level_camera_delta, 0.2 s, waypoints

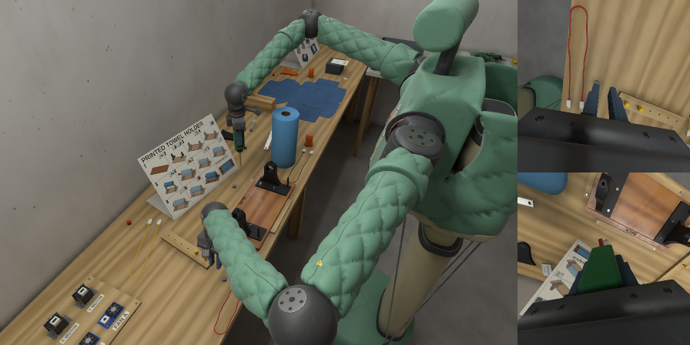R -89 828 1135, 0 100 0, 21 0 -98, 42. L -151 977 634, -7 99 -15, -91 0 42, 17. Base. Camera 1098, 0 67 75, 100 1 0

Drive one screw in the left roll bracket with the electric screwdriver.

R494509443500509500490 L500500500500500500500 B500500500
